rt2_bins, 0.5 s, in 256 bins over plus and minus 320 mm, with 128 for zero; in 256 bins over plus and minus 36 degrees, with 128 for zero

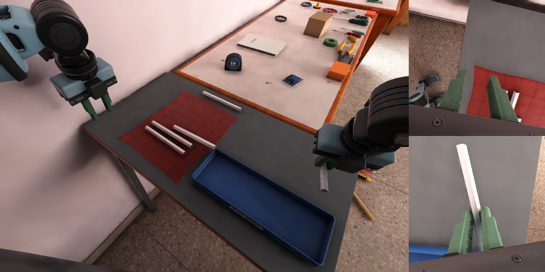R 480 -232 69, 24 -5 -97, -21 -98 -1, 13. L 532 326 110, 6 12 -99, 87 -50 -1, 31. Base. Head 8 50. Camera 212 11 441, 64 9 -77, 14 -99 0

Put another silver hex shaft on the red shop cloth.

0 132 181 128 128 127 203 238 128 128 128 128 128 128 183 128 128 128 128 128
